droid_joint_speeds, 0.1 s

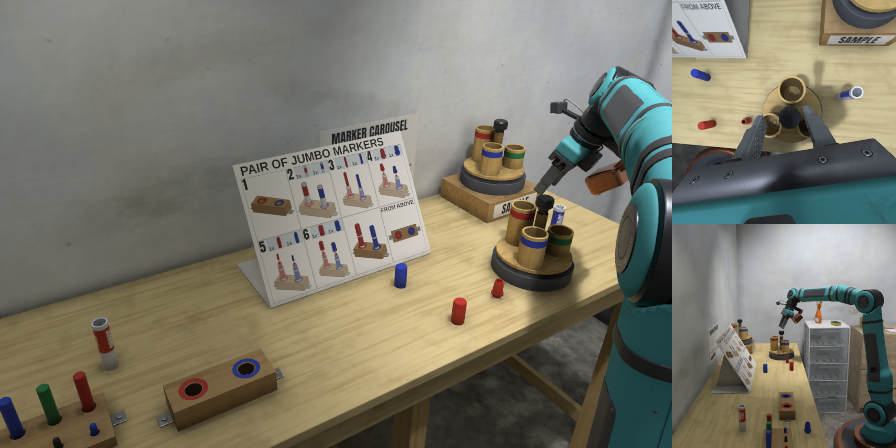R joints 52 6 89 23 75 112, 558 -503 1020, 41 8 -91, 21 -98 1, 52. Camera -35 424 1483, 73 -48 -49, -55 -83 0

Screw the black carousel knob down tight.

[-0.03, 0.20, -0.31, -0.12, 0.67, -1.29, 0.52]
